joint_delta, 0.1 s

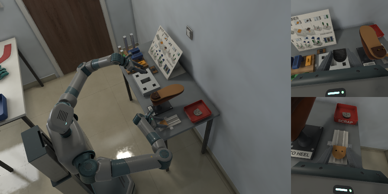R joints 77 21 -94 112 -149 93 98, 673 -42 35, 69 -7 -72, -11 -99 0, 57. L joints 76 54 -52 107 -117 82 35, 734 333 270, 68 -13 -72, -18 -98 0, 57. Torso joints 593. Base. Camera 228 -854 1586, 23 57 -79, 86 -50 -10

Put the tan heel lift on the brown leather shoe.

R501500500502499503500490 L500500500500500500500490 B500500500
